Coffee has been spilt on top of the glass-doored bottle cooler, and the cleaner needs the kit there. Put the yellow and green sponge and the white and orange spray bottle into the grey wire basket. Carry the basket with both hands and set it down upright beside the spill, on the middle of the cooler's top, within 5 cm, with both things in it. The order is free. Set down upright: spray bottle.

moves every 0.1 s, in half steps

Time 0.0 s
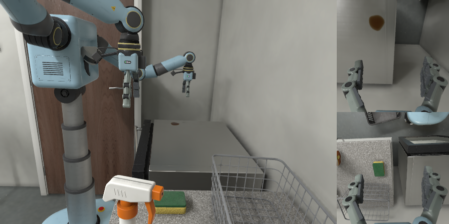C517 R474540403500600500496500600104e406454372 L533570573500600500498500600104e458537571

hold
E496490
E486469
E475445
R498500501 E470435
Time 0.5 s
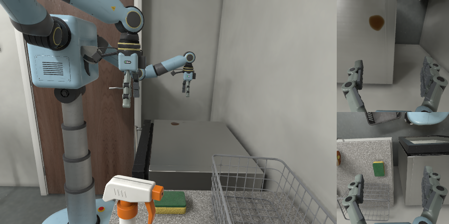C517 R474540403500600500496500600104e406454372 L533570573500600500498500600104e458537571

E476447
hold
R500498500
hold
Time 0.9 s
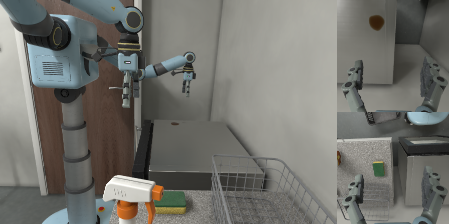C517 R474540403500600500496500600104e406454372 L533570573500600500498500600104e458537571

hold
hold
hold
hold
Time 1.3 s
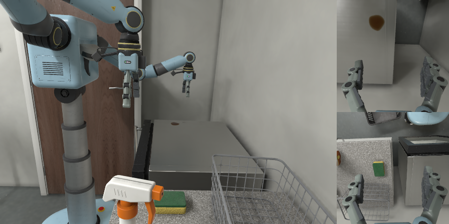C517 R474540403499600500496500600104e406453372 L533570573500600500498500600104e458537571

R498494501 L498494501
R498484501e500484500 L498482501e500484500
R498468501e500466500 L500466500e500466500
R500454500e501454502 L500452500e500454500
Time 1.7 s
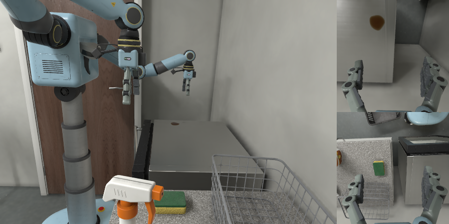C517 R474536403500600500496500600104e406450372 L534566573500600500498500600104e458533571

R500446500e496452502 L497446499e502454499
R500448500e496454502 L497450499e500456500
R498454501e498456501 L500456500e500456500
R498462501e502458499 L500462500e500458500
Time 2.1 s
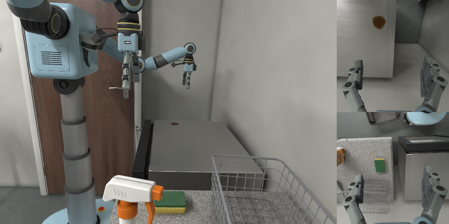C517 R474526403500600500496500600104e406440373 L533556573500600500498500600104e458524571

R500460500e501456502 L500458500e500456500
R500458500e500456500 L498456501e500458500
R500458500e500458500 L498458501e500458500
R498458501e500458500 L498458501e500458500
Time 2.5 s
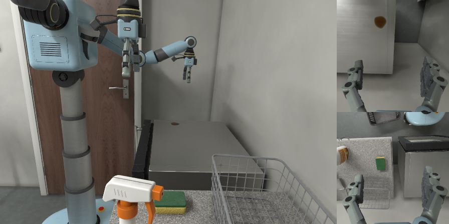C517 R474517403500600500496500600104e406431373 L533547573500600500498500600104e458515571

R500458500e500458500 L500458500e500458500
R500460500e500460500 L500460500e500460500
R500466500e502464499 L500466500e498462501
R498474501e504466498 L498474501e496466500
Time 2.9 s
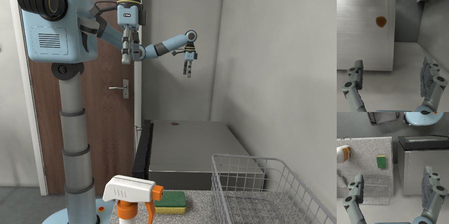C517 R474509403500600500496500600104e406423373 L533539573500600500498500600104e458507571

Re504480498 Le496480500
hold
hold
hold
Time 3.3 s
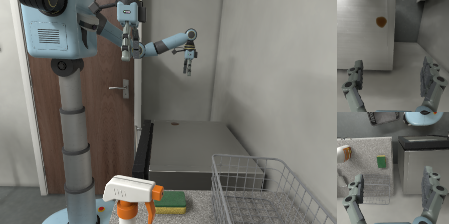C517 R474508403499600500496500600104e407421373 L533538573500600500498500600104e458505571

hold
hold
R504498498501500497500
R520504494502502492500
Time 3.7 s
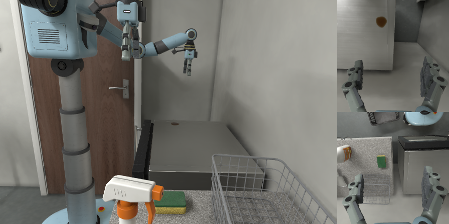C517 R474508403500600500496500600104e406421373 L533538573500600500498500600104e458504571

R539510488506506486500
R559516482508508477500
R577520475510512468500
R594520464512514459500
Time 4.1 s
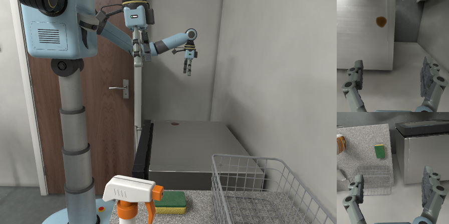C517 R485511400515599505501494600104e407425371 L533538573500600500498500600104e458504571

R603520447513516452500
R610520430513518448500
R610520412510520442500
R602518394507522440500
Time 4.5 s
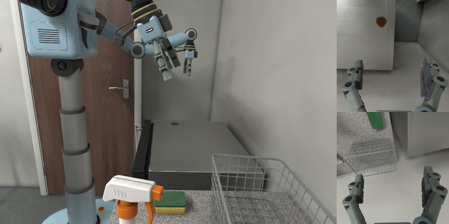C517 R507516386549587510510483598104e407436367 L533538573500600500498500600104e458504571

R585516378503522437500
R561516363500522436500
R533518353496520437500
R506520350490518439500e463588490
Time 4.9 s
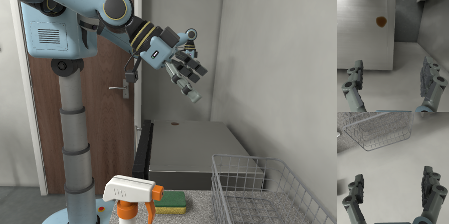C517 R521519360581558502515476596104e401454363 L533538573500600500498500600104e458504571

R477524354484516445500e467572497
R448526364481514451500e462572500
R424530379479510457500e447584503
R405532399479506461500
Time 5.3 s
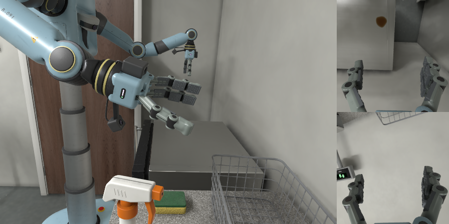C517 R513525333596526489516481597104e394468363 L534538573500600500498500600104e458504571

R394534420479502466500
R389534441479500473500
R393534460482498478500
R398530475483498482500
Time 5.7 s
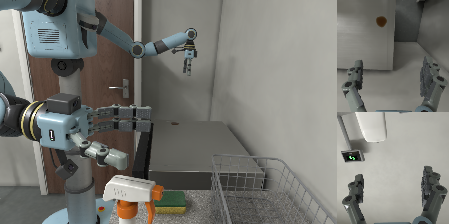C517 R491532320599504487513492599104e385480365 L533538573500600500498500600104e458504571

R408526485486496487500 L500500500
R423520491488496490500
R442516497492496493500
R462512500495498496500
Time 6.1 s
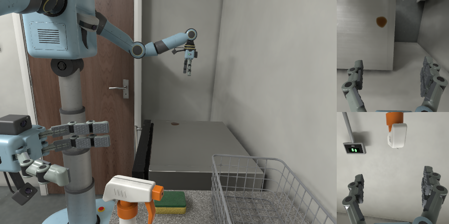C517 R475536317599496490510499599104e379485367 L533538573500600500498500600104e458504571

R480504501496498497500
R494500501
hold
hold
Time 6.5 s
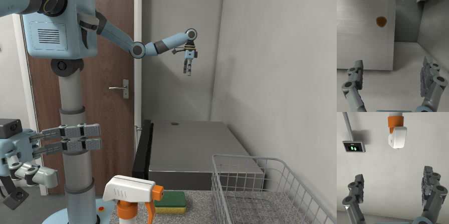C517 R473537318599495491509500600104e378486367 L533538573500600500498500600104e458504571

hold
R500510509502508504500
R500524518503516510491
R506544524503524514500
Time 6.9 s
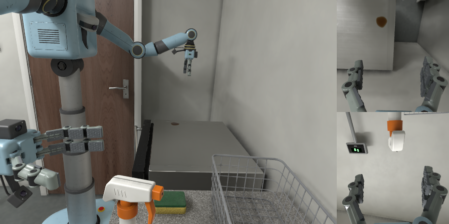C517 R473539319599498486514500599103e377483366 L533538573500600500498500600104e458504571

R512554523503524514465
R526554511503516510500
R540546495503508505468
R547534486
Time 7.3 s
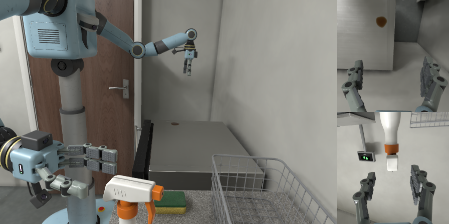C517 R478550321596504474527500596062e376493370 L533538573500600500498500600104e458504571

R545520487501500502490
R536508490
R524502494501500502462
R512500496
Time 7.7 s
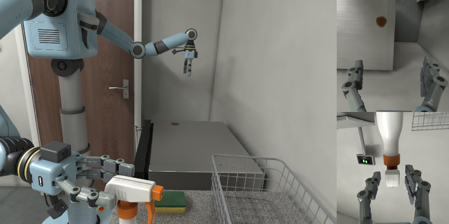C517 R487552319596505474526500596046e381502374 L534538573500600500498500600104e458504571

hold
hold
hold
hold
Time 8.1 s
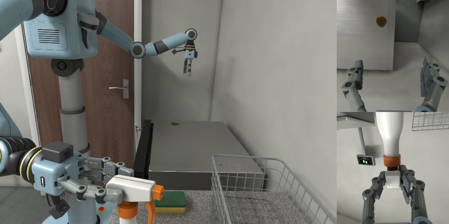C517 R487552319596505473527499596025e381502374 L533538573500600500498500600104e458504571

hold
hold
hold
hold
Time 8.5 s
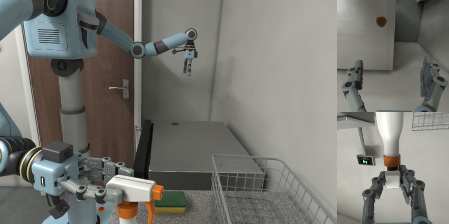C517 R487552319596505473527499596025e381502374 L533538573500600500498500600104e458504571

R498498501
hold
hold
R498488501 L501494497495500498500
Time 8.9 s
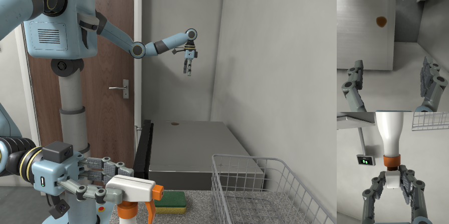C517 R487552319596505473527499596025e381502374 L533538573500600500498500600104e458504571

R500476500 L502488492488500499500
R510456502497500499500 L505480484480500497500
R522442502 L507474478471500497473
R540428503498502496500 L508466473463500495500
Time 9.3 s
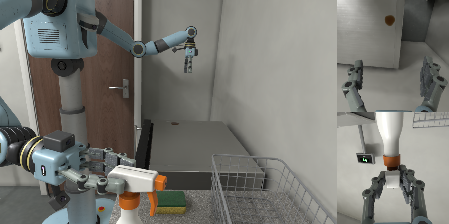C517 R489546319596506473527500596025e381495370 L535535569502599487498513599104e459503573

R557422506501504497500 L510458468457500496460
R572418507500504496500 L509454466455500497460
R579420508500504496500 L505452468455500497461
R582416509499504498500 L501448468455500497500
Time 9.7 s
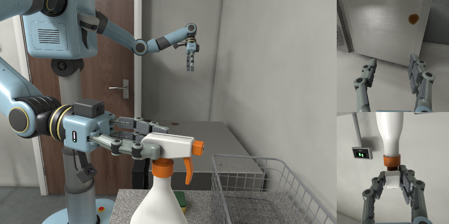C517 R503531319595506470530500595025e386487367 L537526562504591458498542591057e460500579

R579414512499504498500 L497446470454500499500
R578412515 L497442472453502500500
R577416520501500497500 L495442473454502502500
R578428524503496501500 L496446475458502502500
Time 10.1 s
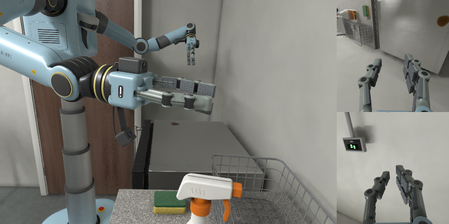C517 R519513322595505469532500595014e394488367 L536514556504573432499568573047e460498585

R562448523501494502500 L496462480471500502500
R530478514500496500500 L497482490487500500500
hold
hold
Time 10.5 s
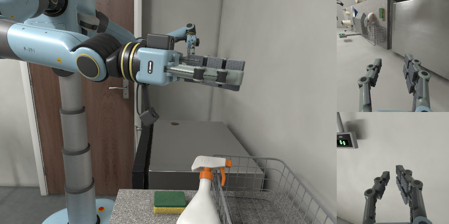C517 R528507325596506471529500596014e399492369 L536509553503564423498577564047e460498586

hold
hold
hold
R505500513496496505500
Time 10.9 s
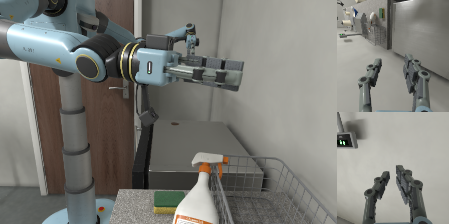C517 R528507325596506471529500596014e399492369 L536509553503564423498577564047e460498586

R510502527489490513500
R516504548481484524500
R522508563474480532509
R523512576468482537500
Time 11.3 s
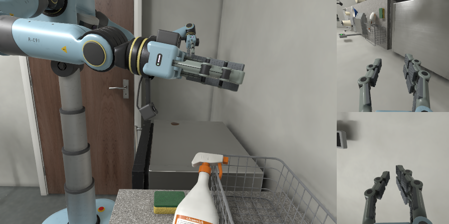C517 R531508334597517480517516597014e400491369 L536509553503564423498577564047e460498586

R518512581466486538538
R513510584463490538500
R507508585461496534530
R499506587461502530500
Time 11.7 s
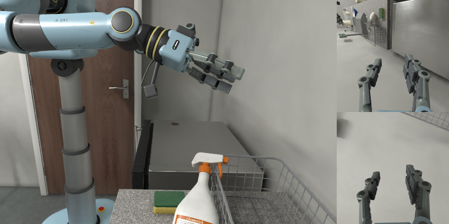C517 R534510351591536479503543590060e403494371 L536509553503564423498577564047e460498586

R492502588461508525500
R483500588461514521500
R477500589463518515500
R468498589466520509500
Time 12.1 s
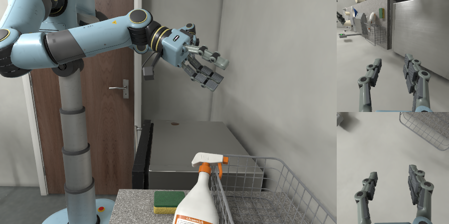C517 R531510369582541460503566575062e408508380 L536509553503564423498577564047e460498586

R460496591470522507500
R453494591473524505500
R452492584478524505500
R460492565485518506500
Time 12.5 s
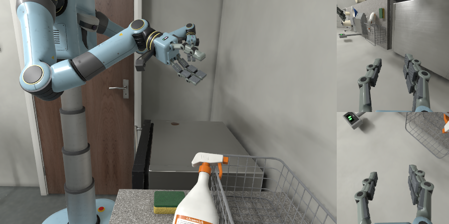C517 R522508386572534440512579560062e413528403 L536509553503564423498577564047e460498586

R472496542491512505500
R485500519495506503500
hold
hold
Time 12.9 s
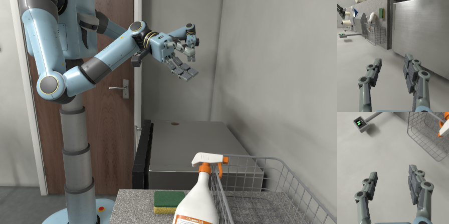C517 R518508392568533434514582556062e414533414 L536509553503564423498577564047e460498586

R500502500500500500500
hold
R500504500 L498504501
R500514500e501514502 L499512498e500514500
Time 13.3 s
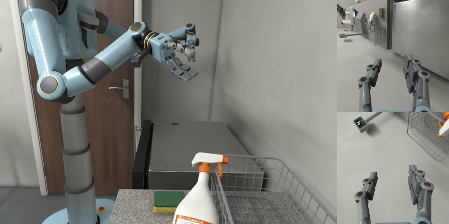C517 R518508392568533434514582556062e414533414 L536510553503564423498577564047e460498586

R500524500e503526501 L499524498e500526500
R500534500e503538501 L500534500e500536500
R500540500e500542500 L500540500e500542500
R498550501e496546502 L498550501e498548501
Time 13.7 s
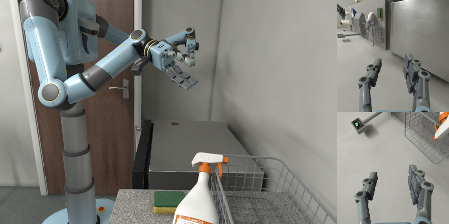C517 R518515392568533434514582556062e414540414 L536517553503564423498577564047e460505586

R498556501e495548503 L498554501e497548499
R500550500e496546502 L498548501e498546501
R500544500e500544500 L500544500e500544500
R500540500e502542499 L500542500e500544500
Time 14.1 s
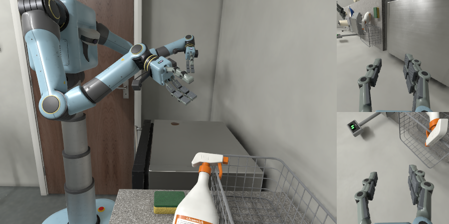C517 R518526392568533434514582556062e414550415 L536527553503564423498577564047e459514586

R498542501e500544500 L500544500e500544500
R498540501e502542499 L498540501e500544500
R498542501e502542499 L498542501e500544500
R500540500e502542499 L498540501e500544500
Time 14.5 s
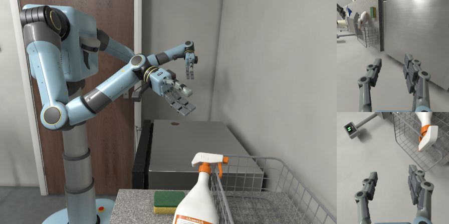C517 R518534392568533434514582556062e414559415 L536536553503564423498577564047e459524586

R499544498e500544500 L499544498e500544500
R499542498e502542499 L499542498e500544500
R498540501e502542499 L499540498e502544499
R498540501e502542499 L498540501e501544502
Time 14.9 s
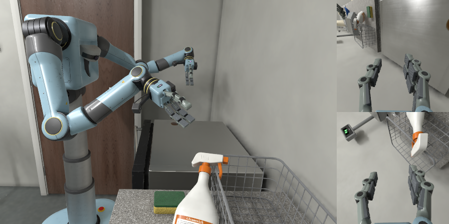C517 R518543392568533434514582556062e414568414 L536545553503564423498577564047e459533586

R498542501e500544500 L498542501e501544502
R500540500e502542499 L498542501e501544502
R500540500e502542499 L500540500e503544501
R499542498e501542497 L500542500e503544501
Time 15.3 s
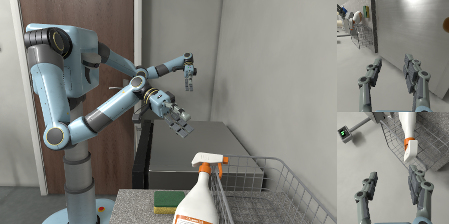C517 R518552392568533434514582556062e414576414 L536554553503564423498577564047e460542586

R497544499e499544498 L500544500e501546502
R498542501e501544497 L498542501e501546502
R500542500e502544499 L498540501e501546502
R500540500e504542498 L500540500e503546501
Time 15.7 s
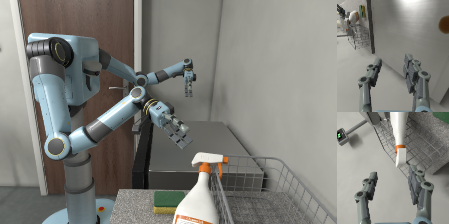C517 R518561392568533434514582556062e414585414 L536563553503564423498577564047e460552587

R500538500e503542496 L499538498e503546501
R498530501e506540494 L499532498e504542500
R497520499e506530494 L500520500e503532501
Re505516497 L498508501
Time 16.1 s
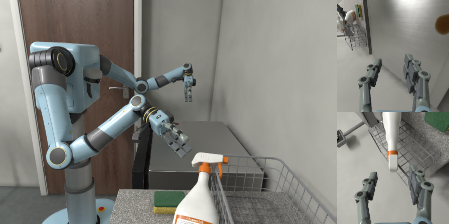C517 R518568392568533434514582556062e415593413 L536570553503564423498577564047e460560587

R500502500 L498500501
hold
hold
hold
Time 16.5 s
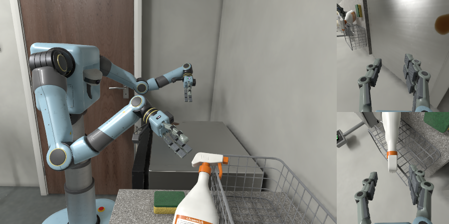C517 R518568392568533434514582556062e415594413 L536570553503564423498577564047e460560587

R502502499500500500497
R508502494500500500497
R518504488500500500495
R531508481
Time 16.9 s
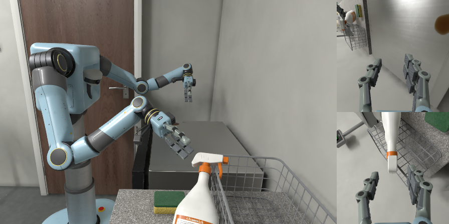C517 R520569390568533434514582556057e416593413 L536570553503564423498577564047e460560587

R538512478500500500497
R535512477
R528512476500500500497
R522510477
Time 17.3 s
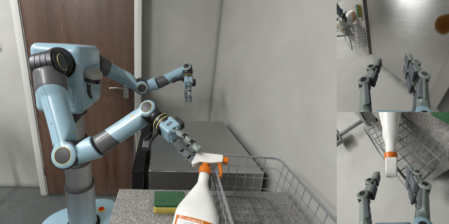C517 R527571386568533434514582556051e420591412 L536570553503564423498577564047e460560587

R520510478
R517508484
R512506489502500499460
R504502495502500499460
